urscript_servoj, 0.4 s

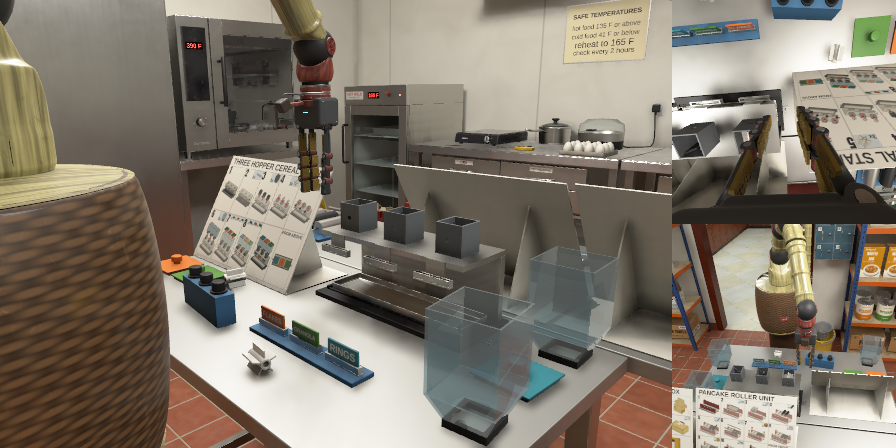R joints -3 38 24 74 0 45 20, 708 41 246, 0 0 -100, 29 96 0, 41. Torso joints 395. Base. Camera -208 -598 435, 81 53 -24, 54 -84 -2
servoj([-0.0576, 0.6552, 0.4220, 1.2853, 0.0033, 0.7777, 0.3541])
rq_move(175)
set_torso([0.395])
set_base([0.000, 0.000, 0.0000])

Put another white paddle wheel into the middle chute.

servoj([-0.1801, 0.6749, 0.4725, 1.3132, 0.0090, 0.6768, 0.4975])
rq_move(168)
set_base([0.000, 0.000, 0.0001])
